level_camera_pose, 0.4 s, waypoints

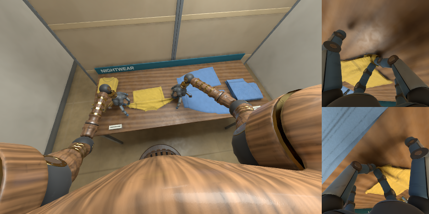R 140 935 578, -31 95 -5, -94 -31 -15, 0, tips 0 -12 176, 115 0 177, 0 5 173, -116 0 177. L -334 934 499, 31 95 5, -94 31 -16, 0, tips 0 8 175, 115 0 177, 0 -11 176, -115 0 177. Base. Camera 970, 0 89 45, 100 0 0
R535734394469595495406469485000t500500500i500500500m500500500r500500500 L417734375531595505406531484000t500500500i500500500m500500500r500500500 B500500500

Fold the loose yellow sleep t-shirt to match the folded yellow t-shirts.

R535731393468595495407468485000t500521485i501500500m500474479 L417730373t500480485m501532475
